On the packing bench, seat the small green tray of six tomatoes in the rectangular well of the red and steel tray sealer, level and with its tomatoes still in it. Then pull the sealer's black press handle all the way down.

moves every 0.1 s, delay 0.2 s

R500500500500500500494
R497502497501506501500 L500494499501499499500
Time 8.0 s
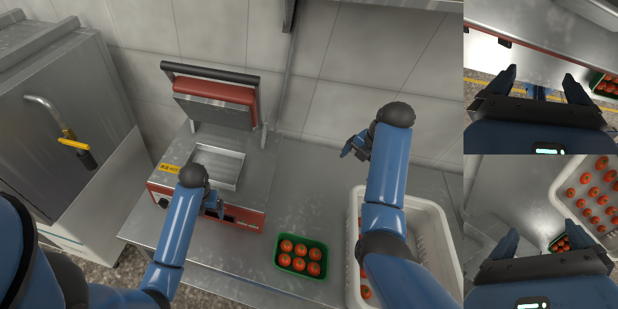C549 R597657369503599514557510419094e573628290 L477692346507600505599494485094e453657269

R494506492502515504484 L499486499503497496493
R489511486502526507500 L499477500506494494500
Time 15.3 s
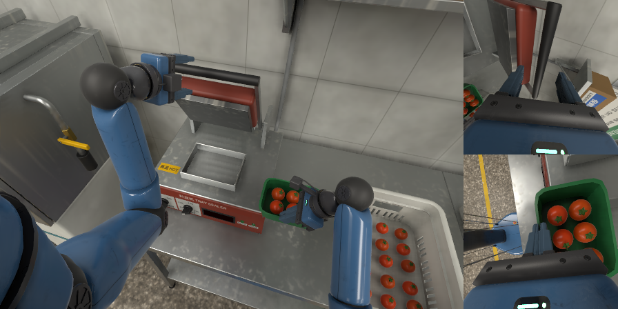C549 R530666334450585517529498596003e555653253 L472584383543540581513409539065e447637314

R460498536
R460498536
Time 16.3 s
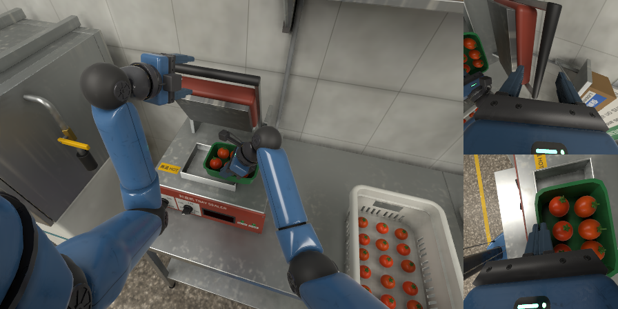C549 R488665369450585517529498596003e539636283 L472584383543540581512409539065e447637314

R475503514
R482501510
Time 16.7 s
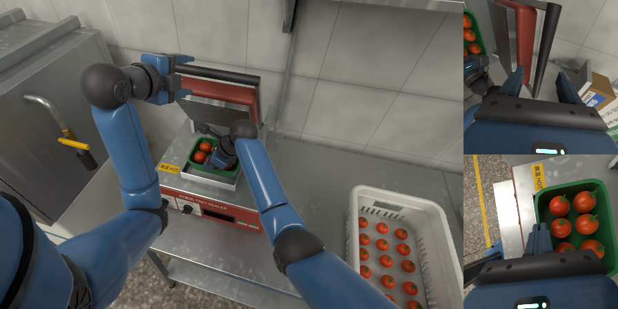C549 R475667377450585518529498596003e530625291 L472584383543540581512409539065e447637314

hold
hold
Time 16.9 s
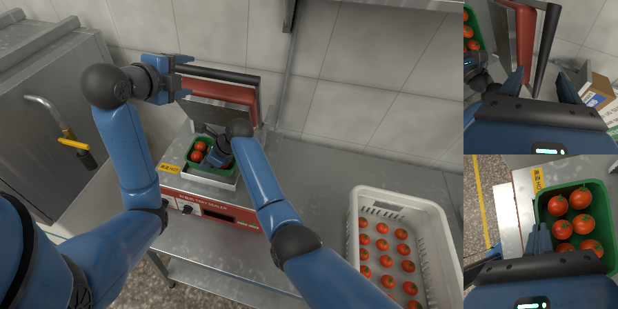C549 R473667378450585518529497596003e529624292 L472584383543540581512409539065e447637314

hold
R501499500
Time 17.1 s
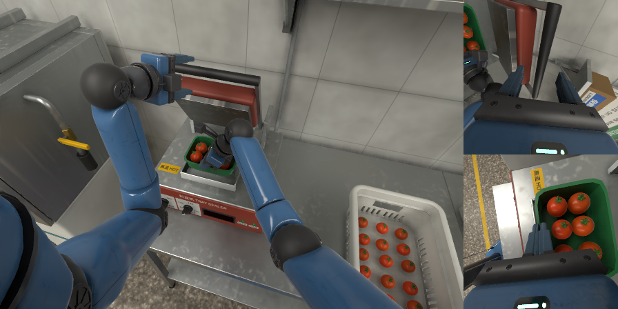C549 R473667378450585518530497596003e529624292 L472584383543540581513409539065e447637314

R501501500
R501507500
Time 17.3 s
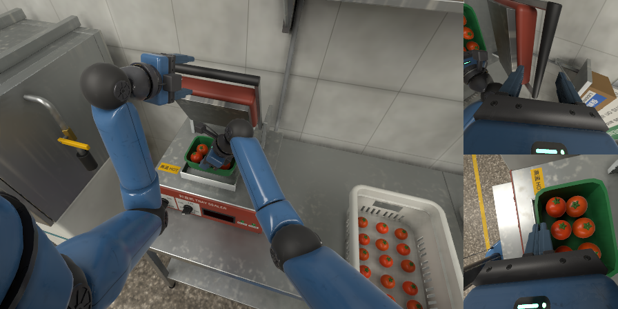C549 R473667378450585518530497596003e529624292 L472584383543540581513409539065e447637314

R501514499500501500500
R501517499
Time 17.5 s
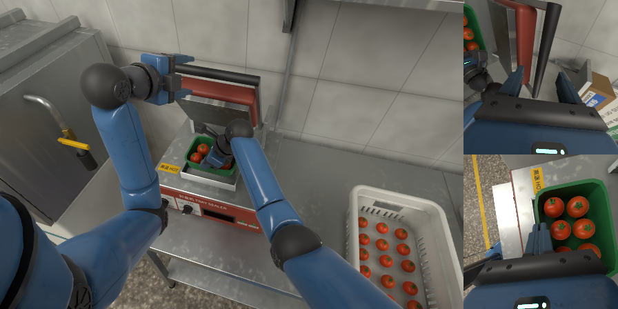C549 R473668378450585518530497595003e529624292 L472584383543540581512409539065e447637314

R500517500500500500500
R500513500499500501500
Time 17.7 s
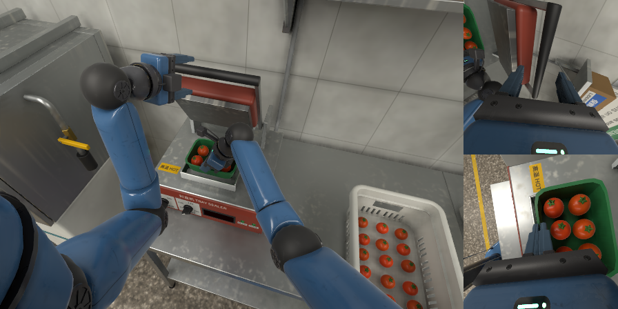C549 R474672378450585518530498595003e530624292 L472584383543540581512409539065e447637314

R500509499498500501500
hold
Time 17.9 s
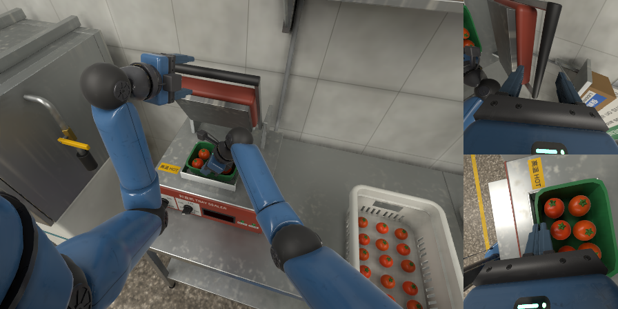C549 R473676378449584517530499595003e530624292 L472584383543540581513409539065e447637314

hold
R500499499500500500500
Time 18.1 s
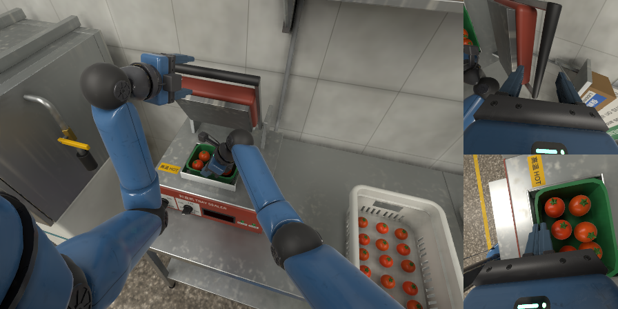C549 R474677378449585516530501595003e530623293 L472584383543540581512409539065e447637314

hold
hold
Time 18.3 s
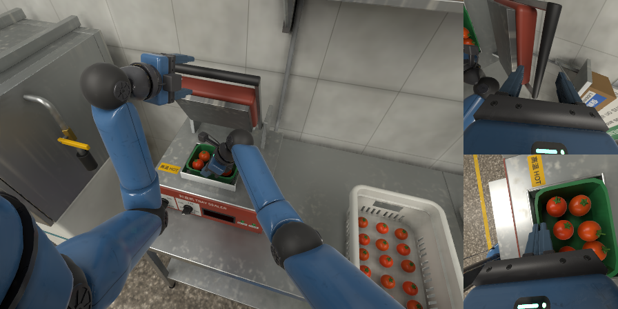C549 R474677378449585516530501595003e530623293 L472584383543540581512409539065e447637314

R500499499500500500519 L503502505499499500500
L506504511497499501496
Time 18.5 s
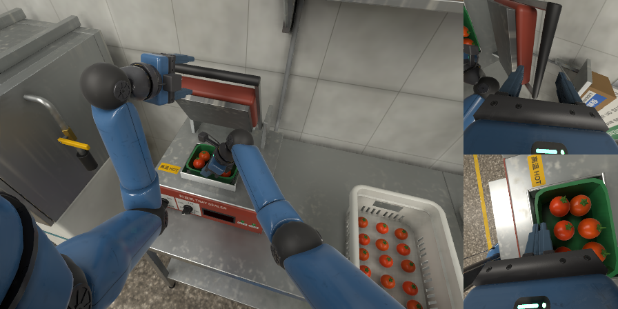C549 R474677378449585515530501595003e530623293 L472584383543540581512409539065e447637314

L508506516496500501500
L509507519495500501494
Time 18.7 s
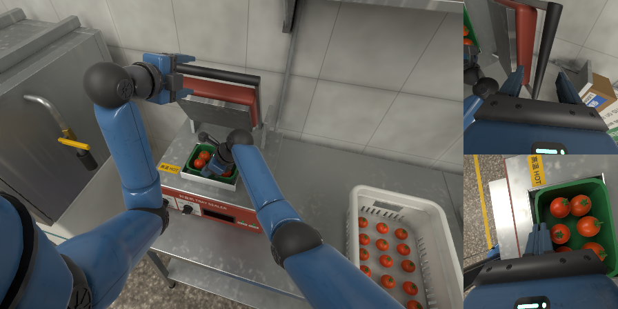C549 R474677378449585516530500595007e530623293 L473585386542542580513410541065e449637315

L509507517496500501500
R499498492 L508505513497500501496
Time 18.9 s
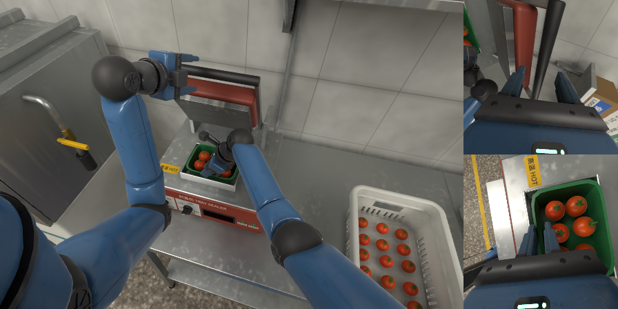C550 R474677378449584517530500595020e529623292 L475588390542546578513412545059e450635315

R502489490 L507505511498500501500
R507479486 L506506510499500501497
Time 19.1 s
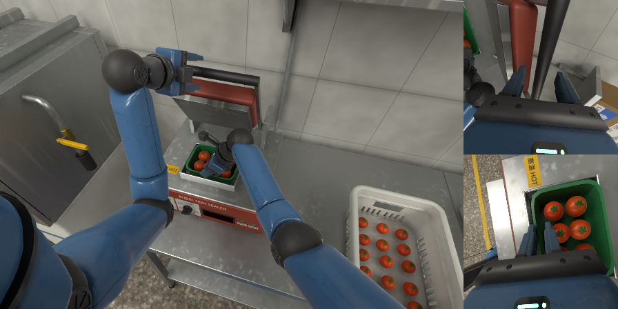C550 R474677378449584517531499595019e529623292 L477589394542548577514413547055e451634317

R517470483498501500500 L508506510
R527472482499503500500 L509506510
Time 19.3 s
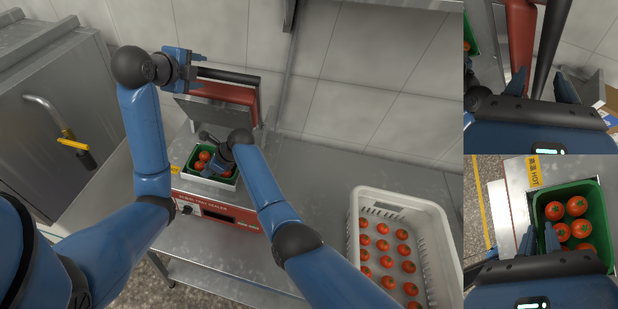C550 R475675377449585516530500595022e530624291 L478591397542549576515414548052e452634317

R538478478499506500500 L508507511
R546486474499508500515 L505506510
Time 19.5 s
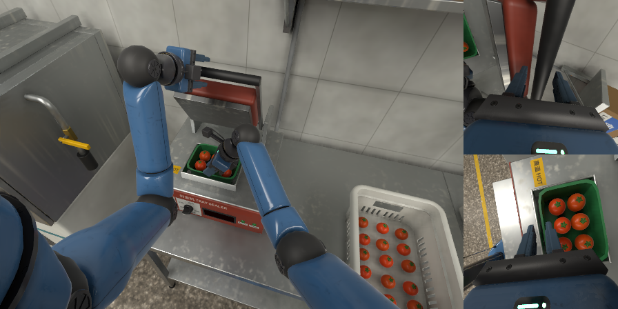C549 R481667374450585517532500595022e534630289 L480592401542549576515413548052e454634319

R551491472499510500500 L503503506
R553493471499510500540 L501501502500500500460
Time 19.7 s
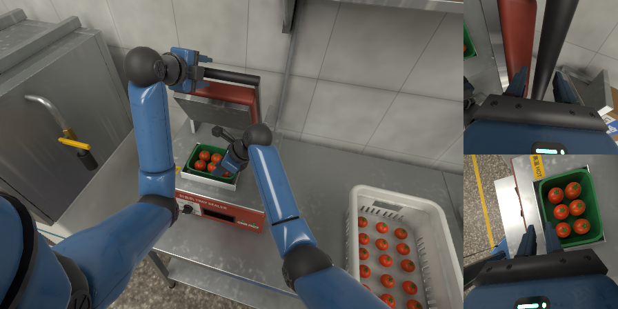C549 R488664369450585519537500593022e536633286 L481594403542549576515413548052e453634319

R554495470499510500540 L499499498500500500460
R553498471499510500540 L499498497500500500460
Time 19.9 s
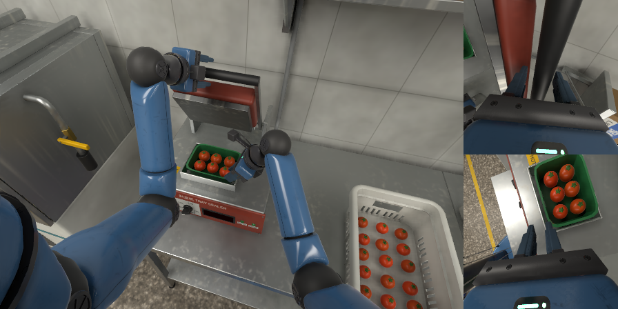C549 R502661361452585524545501589022e543643274 L481594403542550576515414548052e454634318

R549500474500510500540 L500499498500500500460
R544501478500509500540 L501500500500500500466
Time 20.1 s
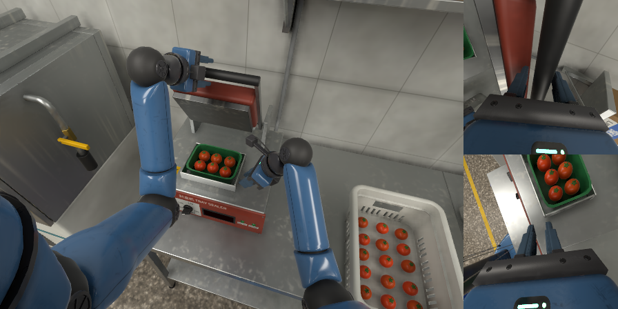C549 R511661357454585526550501586022e546645271 L481594403542550576515414548042e454634318

R533501484499506500540
R522501490499504500540
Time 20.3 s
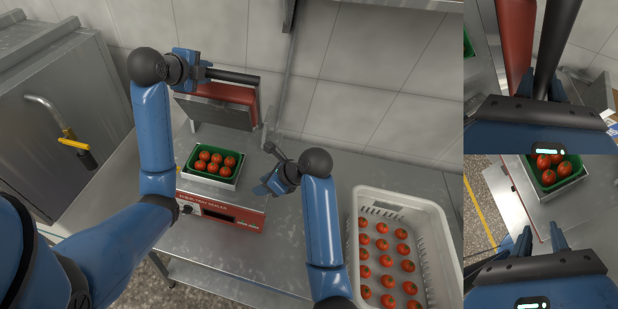C549 R521661352455584530557501582044e550649265 L481594403542550576515414548030e454634318

R512501495500502500531
L500500500
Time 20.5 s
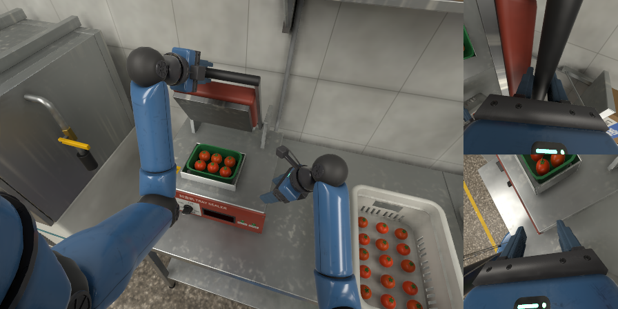C549 R528661348457584531560501580077e553651260 L481594403542549576515414548030e454634318

hold
hold
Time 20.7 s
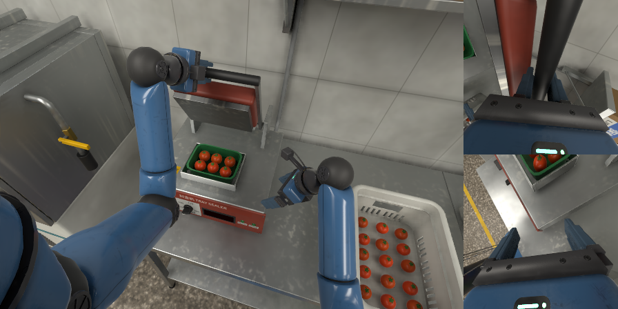C549 R529661348457584532561501579094e553651260 L481594403542549576515414548030e454634318

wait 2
L498505491
L495511481501500500500
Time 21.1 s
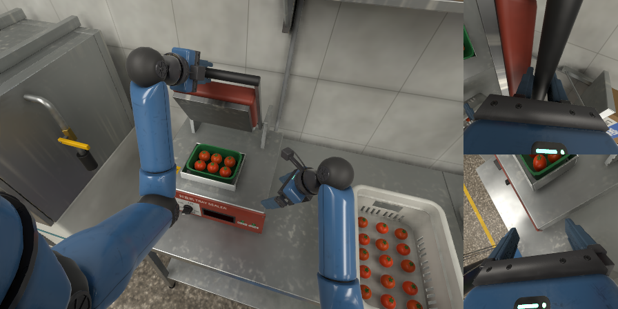C549 R529661348457584532561501579094e553651259 L481594403542549576515414548030e454634318

L491519469
L489527462
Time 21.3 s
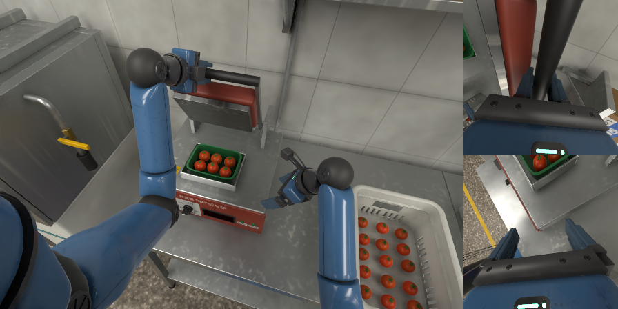C549 R529661347457584532561501580094e553651259 L480595400542548577514413547030e453637314

L488532460499500500500
L488536461500500500500
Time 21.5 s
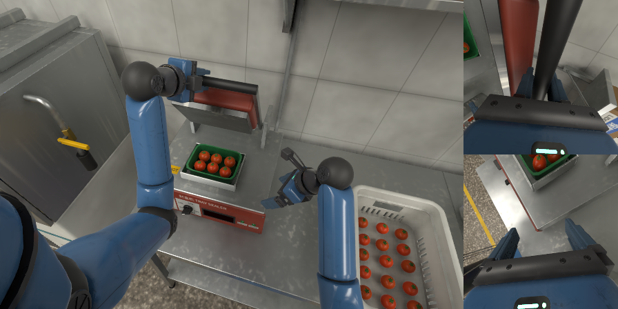C549 R529661347457584532561501580094e553651259 L478599394542547577514412546031e452643306

L489539463
L489541465
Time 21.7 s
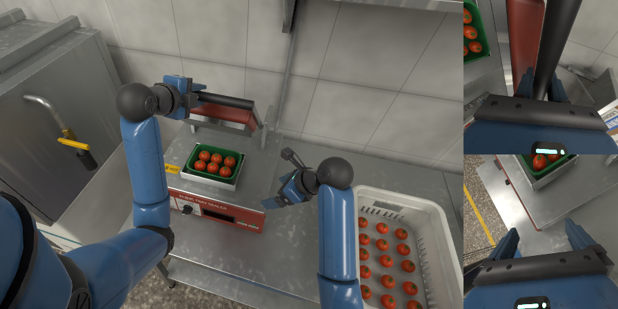C549 R529661347457584532561501580094e553651259 L476606386542546578514412545031e450649296

L490544468500500500500
L491546471500500500500
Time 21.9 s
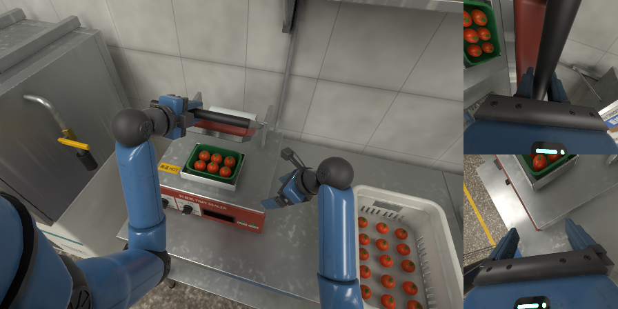C549 R529661348457584532561501580094e553651259 L474612380542546578514412545030e449652289

L492549474
L493550477499500500500
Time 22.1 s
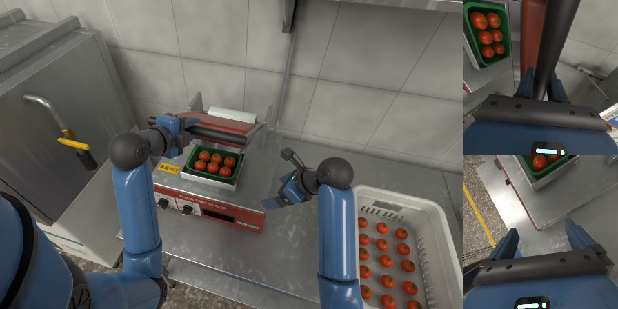C549 R529661348457584532561501580094e553651259 L471624371542545579513411543031e449657268

L494553480
L495553484500500501500
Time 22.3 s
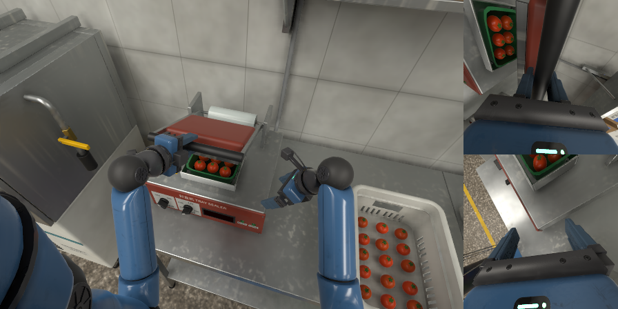C549 R529661348457584532561501580094e553651260 L470633366543544579513411543030e450658255

L496553488
L497552491499500500500
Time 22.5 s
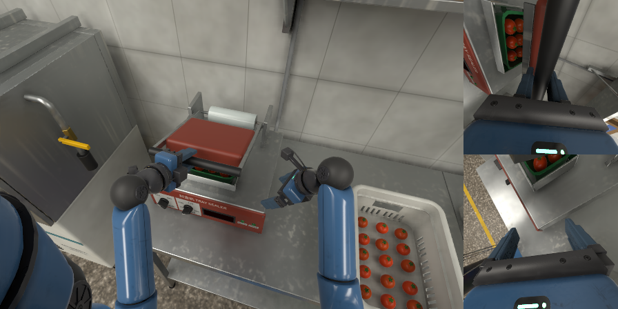C549 R529661348457584532561501580094e553651260 L469644363543544579513410542030e451657244

L498545494
R500500501 L498537496
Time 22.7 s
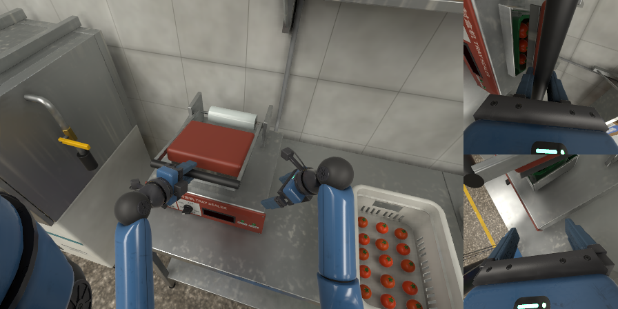C549 R529661348457584532561501580094e553651260 L468654361543542580513410541030e452656238

L499529498
L499523499
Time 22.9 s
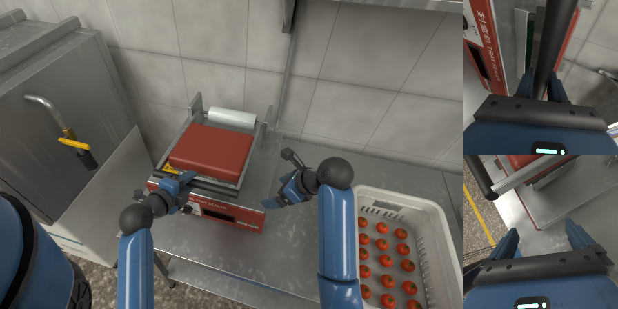C549 R529661348457584532561501579094e553651260 L468661360543542580513410541030e452655236

L499518499
L500515499497500500500
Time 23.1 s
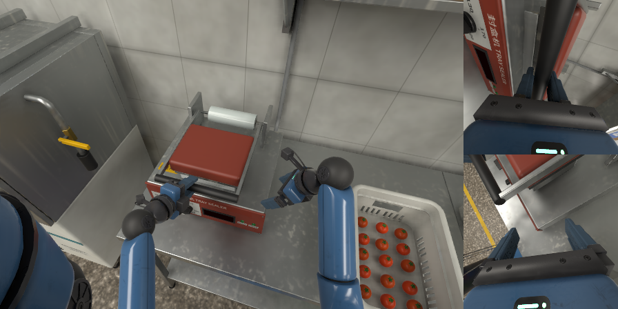C549 R529661348457584532561501579094e553651260 L468666359543542580513409541030e453655235

L500515499497500500500
hold
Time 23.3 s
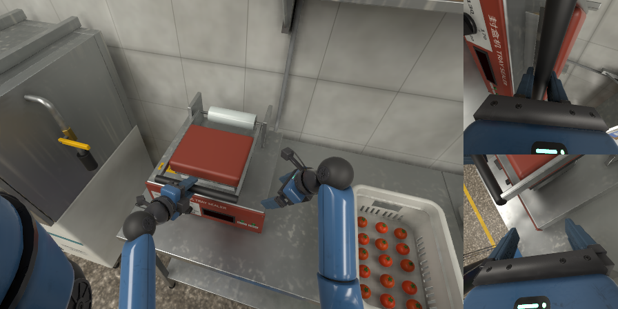C549 R529661348457584532561501580094e553651260 L467667360543541580513409540030e452655235

L500513499
L500504499
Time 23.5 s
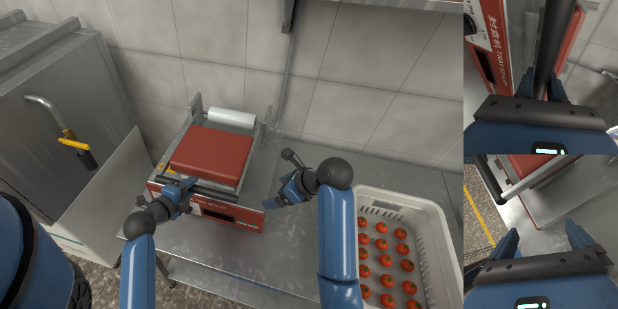C549 R529661348457584532561501580094e553651260 L467667360543541581513409539030e452655235

L500492500
L500473501
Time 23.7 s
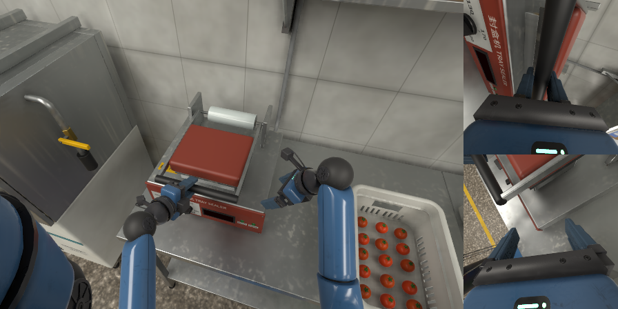C549 R529661348457584532561501580094e553651260 L467667360542541581513409540030e452655235

L501457504499500500500
L503451509500500500500
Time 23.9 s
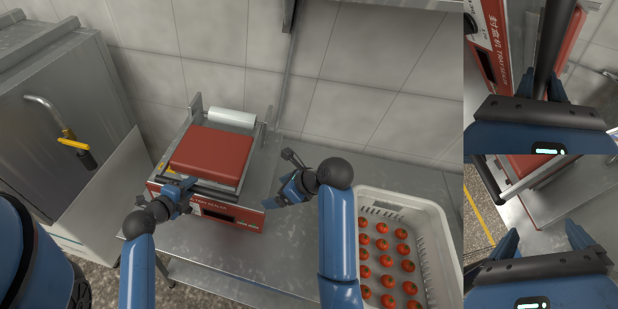C549 R529661347457584532561501580094e553651259 L468665359543543579514410542030e452655234

L504450513500500500500
L505451518
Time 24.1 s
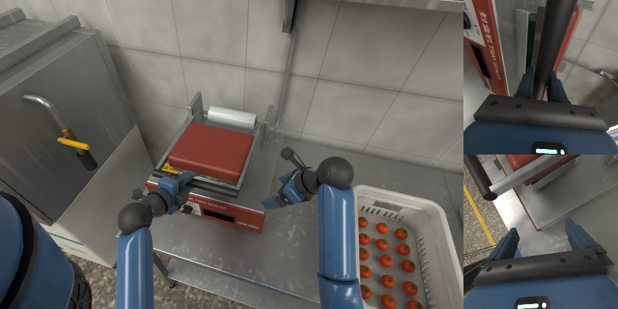C549 R529661348457584532561501580094e553651260 L468653360542545579514411544029e451656242

L507453523500500500500
L508455527499500500500
